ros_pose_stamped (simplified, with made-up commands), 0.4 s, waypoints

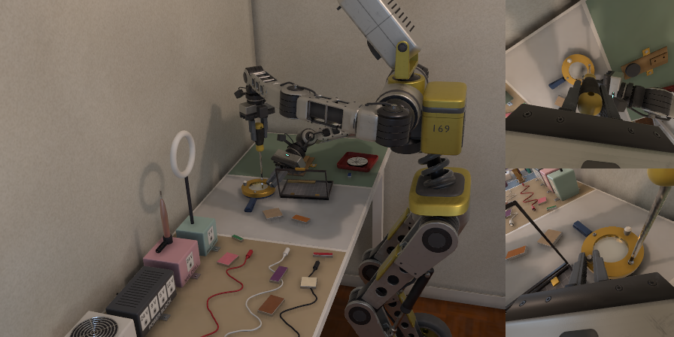R 479 -39 38, 39 78 -49, 90 -44 1, 13. L 529 -80 192, 0 0 -100, -64 -77 0, 32. Base. Camera -142 1696 949, 33 -84 -42, -94 -33 -8
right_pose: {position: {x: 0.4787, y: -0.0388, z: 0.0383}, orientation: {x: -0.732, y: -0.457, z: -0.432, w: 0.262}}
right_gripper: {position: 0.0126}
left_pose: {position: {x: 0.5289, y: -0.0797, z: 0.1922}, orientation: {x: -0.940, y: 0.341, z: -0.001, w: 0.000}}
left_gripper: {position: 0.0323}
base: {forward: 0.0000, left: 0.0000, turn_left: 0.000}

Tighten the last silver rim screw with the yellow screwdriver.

right_pose: {position: {x: 0.4775, y: -0.0397, z: 0.0295}, orientation: {x: -0.736, y: -0.460, z: -0.424, w: 0.258}}
right_gripper: {position: 0.0000}
left_pose: {position: {x: 0.5293, y: -0.0813, z: 0.1925}, orientation: {x: -0.995, y: -0.101, z: -0.002, w: 0.001}}
left_gripper: {position: 0.0000}
base: {forward: -0.0003, left: 0.0000, turn_left: 0.000}
